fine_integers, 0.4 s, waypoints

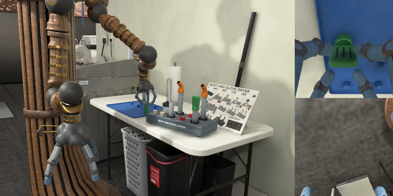R 301 -600 92, 0 0 -100, 42 91 0, 195, tips 0 -110 179, 109 0 179, 0 109 179, -109 0 179. L 358 535 93, 10 10 -99, -100 1 -10, 55, tips 0 37 178, 38 0 179, 0 -37 178, -37 0 179. Base. Camera 720 -1440 547, -17 96 -20, 98 18 2
30102,-60049,9159,-6778,-30673,-31,19540,0,-10960,17892,10938,2,17899,2,10939,17898,-10940,2,17898,35821,53473,9251,-21156,21336,3,5491,0,3728,17849,3779,-20,17889,8,-3723,17848,-3725,-33,17896,0,0,0

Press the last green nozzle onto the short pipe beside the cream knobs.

30110,-60024,9178,-6779,-30673,-33,19540,0,-10955,17894,10935,2,17900,2,10935,17900,-10935,2,17900,35773,53427,2641,-21158,21319,10,5523,0,3749,17858,3713,-20,17838,8,-3688,17797,-3737,-39,17904,13,8,1
